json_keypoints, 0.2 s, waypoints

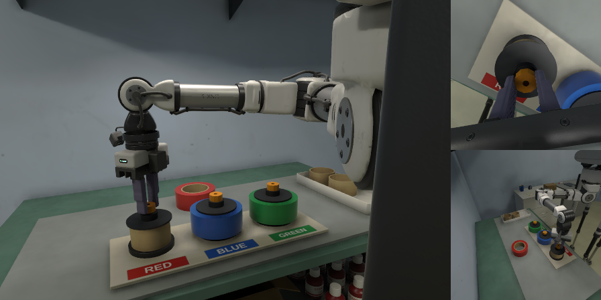R 658 163 915, 0 0 -100, 66 -75 0, 27. Base. Camera 87 255 1140, 88 -42 -21, -44 -90 -4
{"arm": {"points": [657.6, 162.6, 1034.7, 642.5, 180.2, 914.6, 673.6, 145.3, 914.7]}, "base": [0.0, 0.0, 0.000]}

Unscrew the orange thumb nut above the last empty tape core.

{"arm": {"points": [657.7, 162.3, 1035.3, 634.2, 177.3, 915.3, 681.6, 148.0, 915.3]}, "base": [0.0, 0.3, 0.000]}
